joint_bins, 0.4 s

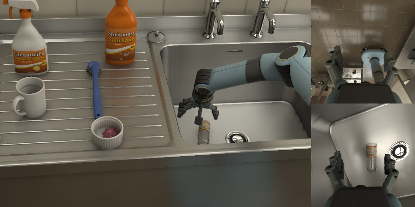R joints -31 74 61 71 -47 84, 176 -820 711, -7 -32 -94, -97 25 -2, 104. L joints 53 0 63 0 -115 0, 613 241 884, -3 0 -100, 0 -100 0, 104. Torso joints 412. Camera 603 470 1959, -15 -73 -67, -99 14 7

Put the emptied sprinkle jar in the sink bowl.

128 130 128 131 127 127 254 128 128 128 128 128 128 255 128
